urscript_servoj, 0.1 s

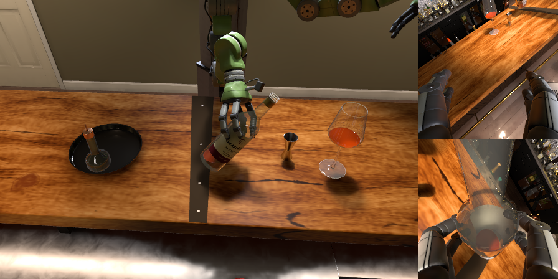R joints 39 14 49 78 44 -117 76, 568 -568 1247, 61 -40 -69, 8 -83 55, 57, tips 19 -39 146, 18 35 146, -18 41 146, -18 -41 147. L joints 23 50 42 35 120 -148 69, 673 223 1345, 27 -75 -60, -95 -12 -28, 126, tips 18 74 147, 18 -74 147, -18 -74 147, -18 74 147. Torso joints 824. Camera 1018 -1071 1851, -56 48 -68, 66 75 -1
servoj([0.6865, 0.2529, 0.8549, 1.3639, 0.7637, -2.0358, 1.3242]) # right
rq_move(139) # right
set_thumb([0.019, -0.039, 0.146]) # right
set_index([0.018, 0.035, 0.146]) # right
set_middle([-0.018, 0.041, 0.146]) # right
set_ring([-0.018, -0.041, 0.147]) # right
servoj([0.3941, 0.8803, 0.7256, 0.6035, 2.0985, -2.5812, 1.2037]) # left
rq_move(0) # left
set_thumb([0.018, 0.074, 0.147]) # left
set_index([0.018, -0.074, 0.147]) # left
set_middle([-0.018, -0.074, 0.147]) # left
set_ring([-0.018, 0.074, 0.147]) # left
set_torso([0.824])

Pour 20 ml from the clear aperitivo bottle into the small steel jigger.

servoj([0.6143, 0.2208, 0.8497, 1.4143, 0.6529, -2.0683, 1.2248]) # right
rq_move(169) # right
set_thumb([0.018, -0.012, 0.139]) # right
set_index([0.018, -0.003, 0.133]) # right
set_middle([-0.018, 0.000, 0.134]) # right
set_ring([-0.018, -0.001, 0.135]) # right
servoj([0.3954, 0.8783, 0.7276, 0.6037, 2.1009, -2.5825, 1.2045]) # left
